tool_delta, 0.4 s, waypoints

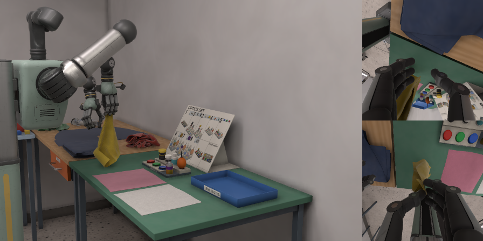R -352 295 1987, 0 100 0, 66 0 -75, 0, tips 0 -2 141, 23 11 147, 0 13 149, -23 11 146. L -454 396 2166, 17 94 -28, 66 10 74, 34, tips 0 27 145, 23 -25 147, 0 -25 146, -23 -25 147. Base. Camera 566, 0 17 99, 100 0 0

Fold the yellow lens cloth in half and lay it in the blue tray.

R501513472500500468500t500504498i500500500m500489496r500499500 L484499511507476511501t500500500i500500500m500499500r500500500
